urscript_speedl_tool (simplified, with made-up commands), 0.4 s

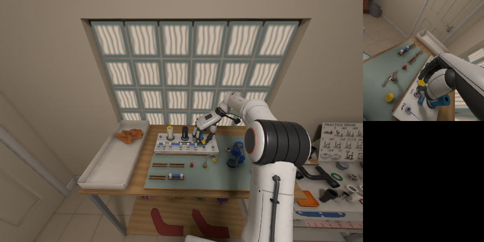R 136 556 567, 0 100 0, -99 0 -12, 19, tips 22 46 176, 33 86 178, 9 86 178, -14 60 80, -31 59 73. Base. Camera 697, 0 58 81, 100 0 0

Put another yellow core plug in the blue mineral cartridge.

speedl(in_tool([-0.140, -0.010, -0.115, 0.00, -0.01, 0.58]), a=5)
rq_move(248)
set_thumb([0.000, 0.004, 0.000])
set_index([0.000, 0.000, 0.000])
set_middle([0.000, 0.000, 0.000])
set_ring([0.000, 0.003, -0.002])
set_little([0.000, 0.000, 0.000])
set_base([0.000, 0.000, 0.000])
